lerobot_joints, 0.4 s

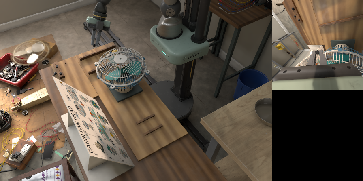R joints 35 9 34 125 38 24 63, 519 47 1049, 46 31 -83, -89 20 -42, 12. Torso joints 530. Base. Camera 744 1024 1797, -27 -60 -76, -89 45 -4
{"j1.pos": 35.2, "j2.pos": 8.9, "j3.pos": 34.1, "j4.pos": 125.3, "j5.pos": 37.8, "j6.pos": 23.9, "j7.pos": 63.0, "grip.pos": 11, "t1.pos": 530.0, "forward.pos": 0.0, "left.pos": 0.0, "turn_left.pos": 0.0}

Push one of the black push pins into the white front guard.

{"j1.pos": 15.9, "j2.pos": 0.0, "j3.pos": 32.1, "j4.pos": 126.4, "j5.pos": -14.2, "j6.pos": 26.8, "j7.pos": 103.5, "grip.pos": 0, "t1.pos": 530.0, "forward.pos": 0.0, "left.pos": 0.0, "turn_left.pos": 0.0}
